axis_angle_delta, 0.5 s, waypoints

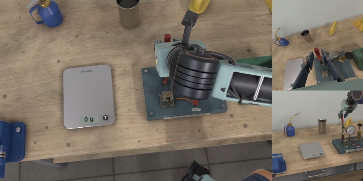R 258 456 261, 45 46 -77, 71 -71 0, 33. Camera -57 280 889, 25 24 -94, 63 -78 -3

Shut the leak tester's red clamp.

position: -0.3 -0.3 0.1; gripper: 1.0
